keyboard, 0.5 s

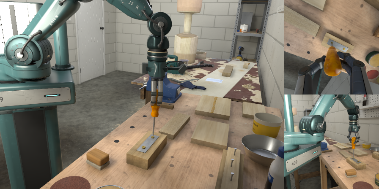R 49 244 653, 1 100 0, 5 0 -100, 19, tips 0 -17 121, 10 18 122, -10 15 122. Camera 417, 1 33 94, 100 -3 0

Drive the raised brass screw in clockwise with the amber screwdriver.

> a1 e4 x15
